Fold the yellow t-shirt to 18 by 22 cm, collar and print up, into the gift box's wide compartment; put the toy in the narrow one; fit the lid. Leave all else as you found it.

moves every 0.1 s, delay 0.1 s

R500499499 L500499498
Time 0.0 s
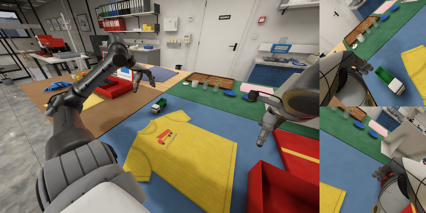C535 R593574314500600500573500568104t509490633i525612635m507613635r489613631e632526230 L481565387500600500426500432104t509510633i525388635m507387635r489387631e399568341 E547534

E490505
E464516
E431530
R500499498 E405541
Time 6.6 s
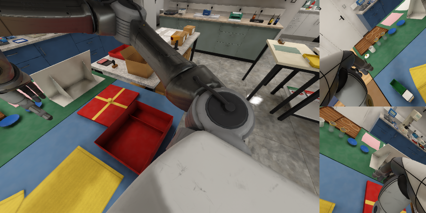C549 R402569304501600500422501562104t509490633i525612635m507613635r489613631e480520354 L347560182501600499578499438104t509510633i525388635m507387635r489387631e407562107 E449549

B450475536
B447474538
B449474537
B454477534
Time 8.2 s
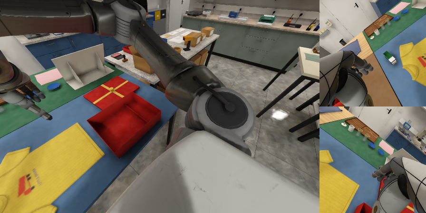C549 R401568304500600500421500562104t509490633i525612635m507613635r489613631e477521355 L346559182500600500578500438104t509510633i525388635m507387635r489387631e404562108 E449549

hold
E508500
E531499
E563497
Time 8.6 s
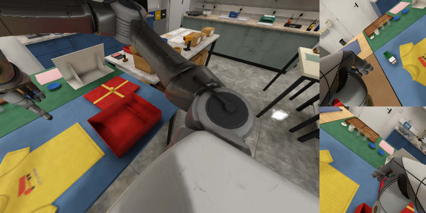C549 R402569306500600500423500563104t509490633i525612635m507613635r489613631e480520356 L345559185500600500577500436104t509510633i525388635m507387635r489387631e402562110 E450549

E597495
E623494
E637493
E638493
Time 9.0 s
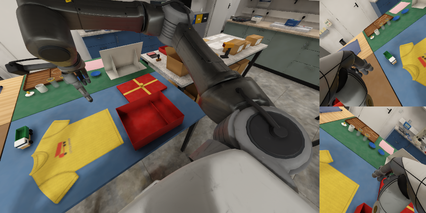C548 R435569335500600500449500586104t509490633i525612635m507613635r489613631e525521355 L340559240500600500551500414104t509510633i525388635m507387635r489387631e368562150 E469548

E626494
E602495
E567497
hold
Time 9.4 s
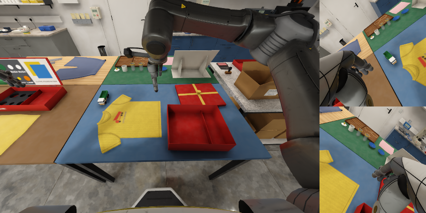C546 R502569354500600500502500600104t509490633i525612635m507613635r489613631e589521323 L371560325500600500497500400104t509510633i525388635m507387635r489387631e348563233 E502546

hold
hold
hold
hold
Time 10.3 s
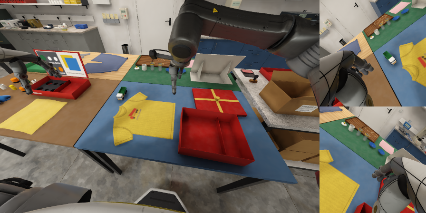C546 R518572353500600500514500599099t509493634i525608636m506609635r489609631e600523312 L386562340500600500485500401098t509506634i525392636m506391635r489391631e350563252 E509546

R501518496t502510500i500490499m500489500r500490500 L517518505t502490500i500510500m500511500r500510500
R501523496t501509499i500490499m500489500r500489500 L520523507t502490500i500510500m500511500r500511500
R500527495t501509500i500490500m500489500r500489500 L523527508t502491500i500510500m500511500r500511500
R500529494t502509500i500490500m500490500r500489500 L524530509t502490500i500510500m500510500r500511500
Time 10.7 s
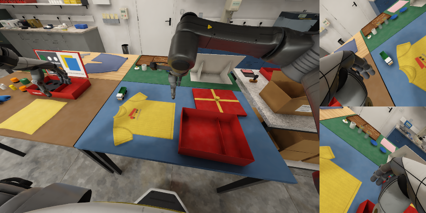C546 R518580352500600500514500599075t511505634i525596635m506597635r489597631e601526313 L393571344500600499485499401075t511495634i525404636m506404635r489403631e350564253 E509546

R501531494t502510500i500494500m500495500r500495500 L524532509t501491500i500509500m500505500r500505500
R501531494t501503500i500495500m500495500r500495500 L524533508t501497500i500503500m500505500r500505500
R500531495t501503500i500497500m500496500 L523534507t501497500i500503500m500504500
R500531495i500498500m500499500r500497500 L522534507t500496500i500502500m500502500r500503500
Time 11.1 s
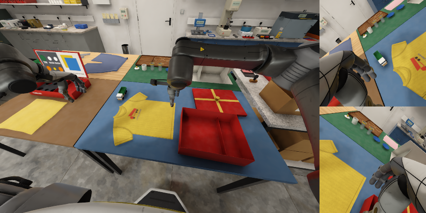C546 R517594350500600500514500599058t512513634i525587635m506588635r489588631e600533315 L403586348499600499485499401057t513486634i525413636m506412635r489412631e350565255 E509546

R501531495t500509500i500495500m500498500 L521535508t500501500i500501500m500501500r500501500
R502532495t500501500i500499500m500499500 L520535507t500499500i500501500m500501500r500501500
R501531495t500504500i500498500m500497500 L519535506
R501531495t500497500i500502500m500499500 L518535506t500499500
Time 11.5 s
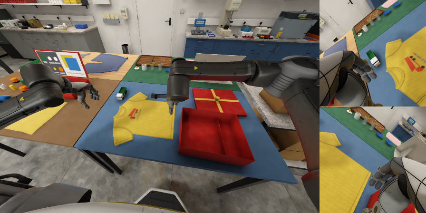C546 R517609348500600500514500599051t513518634i525584635m506586635r489586631e600542316 L412601352500600499485499401054t513485634i525415636m506414635r489413631e352569259 E509546

R501531496 L517536506501499500500
R501531496m500501500 L516537506
R501531496t500499500e499524500 L515537505
R501531497 L514536504i500499500
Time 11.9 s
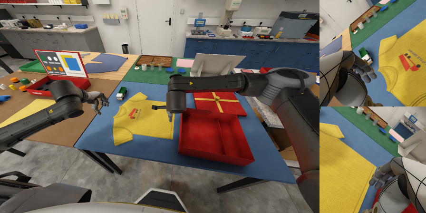C546 R517623347500600500514500599053t513516634i525586635m506585635r489586631e599550316 L419618355499600499486499401053t513484634i525415636m506414635r489414631e356582264 E509546

R502532497 L513536504
R502530497 L512536504
R501528497 L510534503
R501524497 L508530502
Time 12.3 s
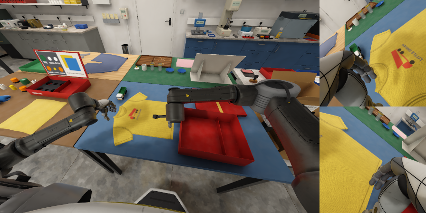C546 R518637346500600500514500599053t513516634i525586635m506586635r489586631e598560316 L424635357500600499486499401054t513484634i525414636m506414635r489414631e362595266 E509546

R501520498 L506526501
R501515498 L505520500
R501511498 L504513500
L502507500
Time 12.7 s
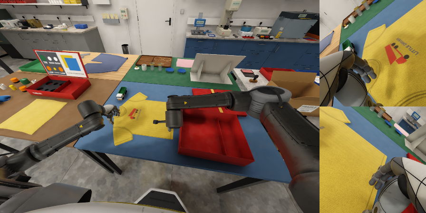C546 R518646345500600500514500599053t513516634i525586635m506586635r489586631e597566315 L426645358500600500486500401054t513484634i525414636m506414635r489414631e366603265 E509546

R501501499
hold
R501499499
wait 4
R502498498 L501498498
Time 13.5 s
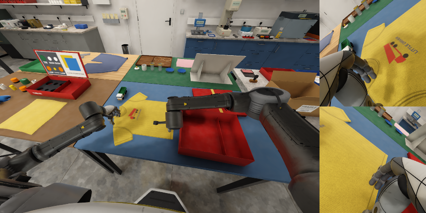C546 R518647345500600500514500599053t513516634i525586635m506586635r489586631e597567315 L426647358500600500486500401054t513484634i525414636m506414635r489414631e367604265 E509546

L501497497
hold
hold
hold
R500502499 L501502500
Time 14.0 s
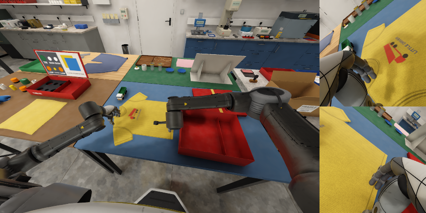C546 R518646345500600500514500599053t513516634i525586635m506586635r489586631e597567315 L426646358500600500486500401054t513484634i525414636m506414635r489414631e367604264 E509546

R500505499 L502505500
R500506500501499500500 L503506499
R500507500 L503507499
R500507499 L502507500
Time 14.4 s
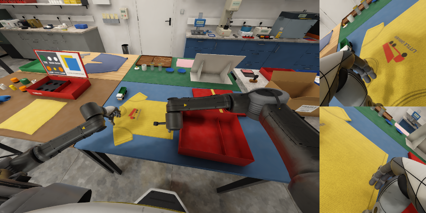C546 R518648346500600500514500599053t513516634i525586635m506586635r489586631e597568315 L427648358500600500486500401054t513484634i525414636m506414635r489414631e367606264 E509546

R500505499 L502505500
L502502499
R501500499
hold
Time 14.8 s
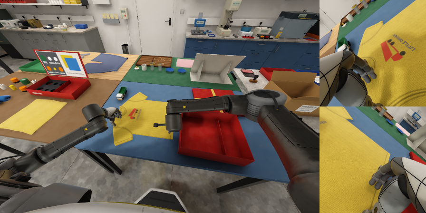C546 R518651346500600501514499599053t513516634i525586635m506586635r489586631e596570315 L428651359500600500486500401054t513484634i525414636m506414635r489414631e369607264 E509546

hold
R500500499 L500500499
L500501499
R501500499 L501502499
R501501499 L501503499
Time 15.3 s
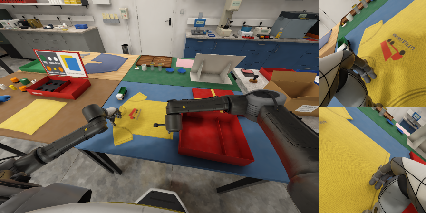C546 R518651346500600501514499599053t513516634i525586635m506586635r489586631e596570315 L427652359500600500486500401054t513484634i525414636m506414635r489414631e369607264 E509546

L501503499
L500503499
R501500499 L500504498
R501501499 Lm500499500
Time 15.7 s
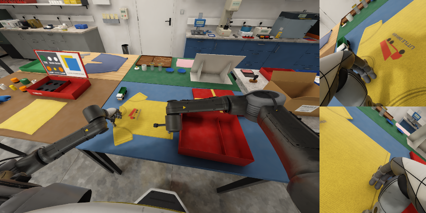C546 R518652346500600501514499599053t513516634i525586635m506586635r489586631e596570315 L427653359500600501486501401053t513484634i525414636m506415635r489414631e369608264 E509546

Li500500499
R500501499
hold
hold
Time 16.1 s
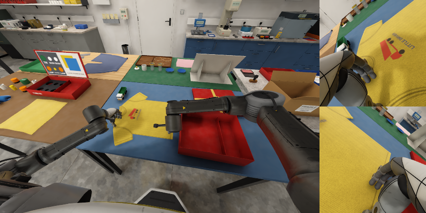C546 R517652346500600501514499599053t513516634i525586635m506586635r489586631e596571315 L427653359500600501486501401054t513484634i525414635m506415635r489414631e369608264 E509546

hold
Rt501504500i500497500m500496500r500496500 Lt501497500i500503501m500503501r500503500
R501500500t501505500i500495500m500495500r500495500 Lt501495500i500505501m500504501r500505500
R501501500t501505500m500495500r500495500 Lm500504500r500505500
R501501499t501504500i500495500m500495500r500495500 L501504498t501496500i500505500m500505500r500505500
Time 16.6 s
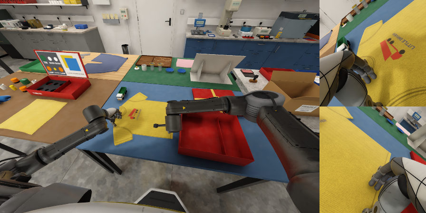C546 R518653346500600501514499599046t513519634i525582635m506582635r489582631e596571315 L427653359500600501486501401048t513481634i525416636m506417635r489417631e369608264 E509546

Rt501504500i500495500m500495500r500495500 Lt501496500i500505500m500505500r500505500
R501501499t501504500i500495500m500495500r500495500 Li500505500r500505500
Rt501504500i500495500m500495500r500495500 Lt501496500i500505500m500505500r500505500
Rt501504500i500495500m500495500r500495500 L500503498t501496500i500506500m500505500r500505500
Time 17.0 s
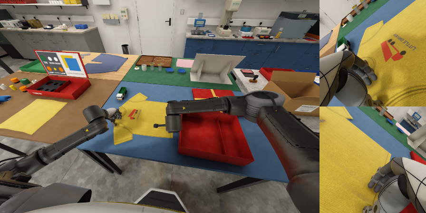C546 R518653346500600501514499599037t514523634i525577635m506576635r489576631e596571315 L427653359500600501486501401041t514478634i525420636m506422635r489424631e369609264 E509546

R500502499t501504500i500495500m500495500r500495500 Lm500505500r500505500
Rt501504500i500495500m500495500r500495500 L500504498t501496500i500506500m500505500r500505500
R501501499t501505500i500495500m500495500r500495500 Lt501496500i500506500m500505500r500505500
Ri500495500m500495500r500495500 Lm500505500r500505500
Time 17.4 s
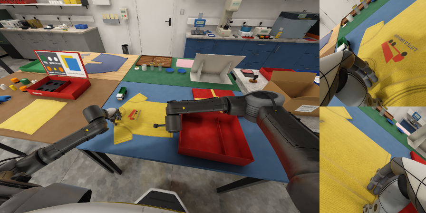C546 R517653346500600501514499599026t515527634i525570635m506569635r489569631e596571315 L427653359500600501486501401029t515473634i525426636m506429635r489431631e369609264 E509546

Rt501505500i500495500m500495500r500495500 Lt501496500i500506500m500505500r500505500
Rt501505500i500495500m500495500r500495500 Lt501496500i500505500m500505500r500505500
Rt501505500i500495500m500495500r500495500 Lt501496500i500505500m500505500r500505500
R501502499t501505500i500495500m500495500r500495500 L500503498499500500500t501496500i500505500m500505500r500505500
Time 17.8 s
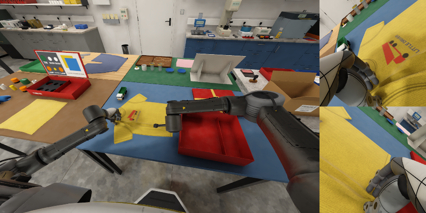C546 R517653346500600501514499599017t515531634i525565636m506564635r489564631e596571315 L427653359500600501486501401021t515470634i525432636m506434635r489436631e369608264 E509546

Rt501505500i500494500m500495500r500495500 Lt501496500i500505500m500505500r500505500
Rt501506500i500494500m500495500r500495500 L501504498t501496500i500505500m500505500r500505500
Rt501506500i500494500m500495500r500494500 Lt501495500i500505500m500505500r500505500
Rt501506500i500494500m500494500r500494500 Lt501495500i500505500m500505500r500505500
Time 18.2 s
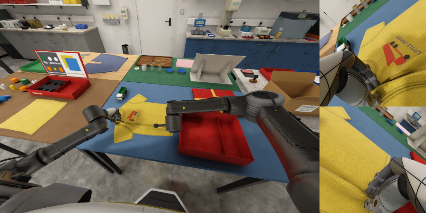C546 R517653346500600501514499599006t516536635i525558636m506558636r489557632e596571315 L427653359500600501486501401010t516466634i525438635m506440635r489442632e369608264 E509546

R501502499t501507500i500493499m500494500r500495500 Lt501495500i500505500m500505500r500505500
Rt501504499i500497499m500498499 Lt501495500i500505500m500505500
R501502499t502516495i498491497m500495497 L500504498t501494500i500506500m500505500
Rt503528489i496485494m499491495 L500504498t500498500i500506499m500503500
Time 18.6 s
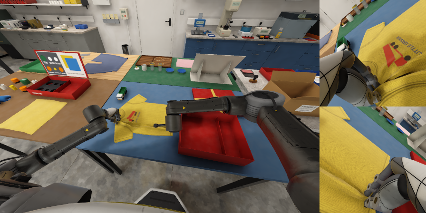C546 R517652346500600501514499599001t516538636i526555636m507556636r489552632e596571315 L427653359500600501486501401004t516463635i525443636m507444636r489448632e369608264 E509546

Rt504535485i494481491m499488494 L500504498t501490497i499505498m500503498
Rt504534485i494483492 L500504498t503478492i497511495m499507496
Rt504534485 L500503498t504467487i496516493m499510495
Rt504534485 Lt504465485i495518492m499511495
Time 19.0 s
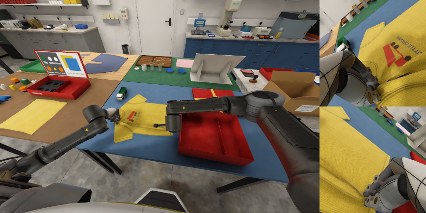C546 R517652346500600501514499599000t517539635i526552635m508556636r489551632e596571315 L427653359500600500486500401001t516463635i527445636m507445636r489448632e369608264 E509546

Rt504534485 Lt504466486
Rt504534485 L500504499t504465485i492514493
Rt504534485 Lt504465485i492515493m499512494
Rt504534485 Lt504465485i494517492
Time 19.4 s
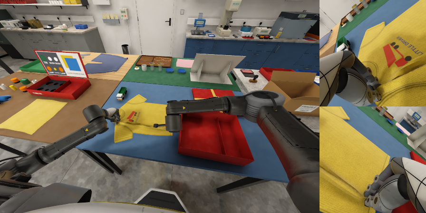C546 R517652346500600501514499599000t517539635i526552635m508556636r489551632e596571315 L427653359500600500486500401001t516462635i524445636m507445636r489448632e369608264 E509546

Rt504534485 Lt504465485i497518492m498511495
R501503499t504534485 L501503498t504465485
Rt504534485i494483492 Lt504465485i493516493
R501502499t504534485 L500504499t504465485
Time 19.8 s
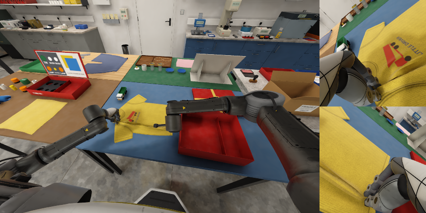C546 R517653346500600501514499599000t517540635i526552635m508556636r489551632e596571315 L427653359500600500486500401000t516462635i526446636m506445636r489448632e369608264 E509546

Rt504533485 Lt504465485i494517492m499512494
Rt504534485 Lt505464485i492515493
Rt504534485 Lt505464485
Rt504534485 Lt504465485i495518492
